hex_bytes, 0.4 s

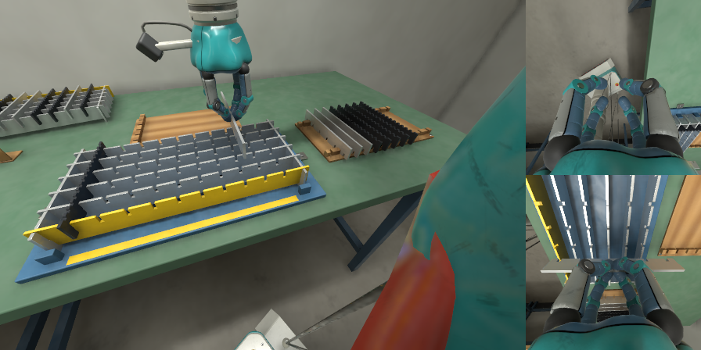R -57 151 312, 2 100 5, 44 -6 90, 3, tips 0 -7 122, 8 0 122, 0 9 122, -9 0 122. L -479 104 -123, 0 100 0, -85 0 53, 27, tips 0 20 123, 20 0 123, 0 -20 123, -20 0 123. Base. Head -44 44. Camera 269, 0 69 72, 100 0 0

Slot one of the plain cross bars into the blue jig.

B4C3D17F57FC84F808FFF800800800800800800800800800800800800800800800800800800C7F800800800800800800800800800800800800800800800800800
